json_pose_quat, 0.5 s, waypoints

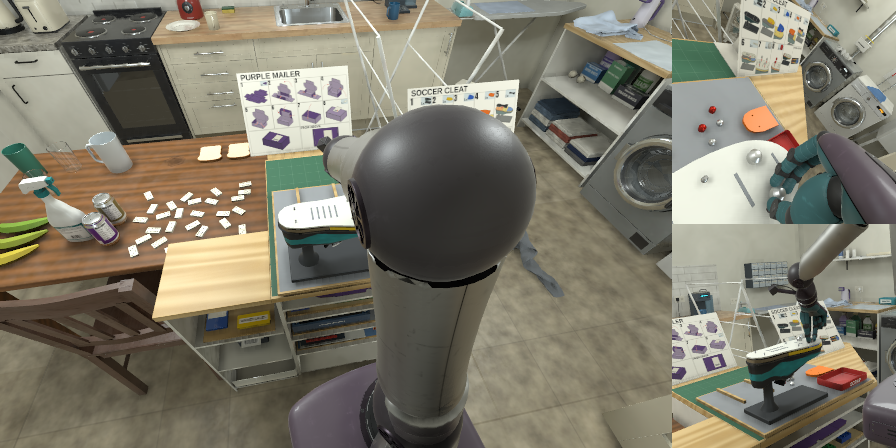R 457 -118 230, 0 1 -100, 31 -95 -1, 9, tips 17 32 124, 24 56 125, 6 58 125, -10 41 59, -21 39 54. Base. Camera 16 130 755, 62 -21 -76, -31 -95 0
{"arm": {"position": [0.457, -0.118, 0.230], "rotation": [0.006, -0.988, -0.156, 0.001], "gripper": 0.009, "thumb": [0.017, 0.032, 0.124], "index": [0.024, 0.056, 0.125], "middle": [0.006, 0.058, 0.125], "ring": [-0.010, 0.041, 0.059], "little": [-0.021, 0.039, 0.054]}, "base": [0.000, 0.000, 0.000]}

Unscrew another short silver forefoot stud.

{"arm": {"position": [0.456, -0.116, 0.229], "rotation": [0.003, -0.863, -0.505, 0.000], "gripper": 0.000, "thumb": [0.013, 0.044, 0.120], "index": [0.023, 0.052, 0.124], "middle": [0.006, 0.052, 0.123], "ring": [-0.011, 0.042, 0.056], "little": [-0.021, 0.040, 0.052]}, "base": [0.000, 0.001, 0.000]}
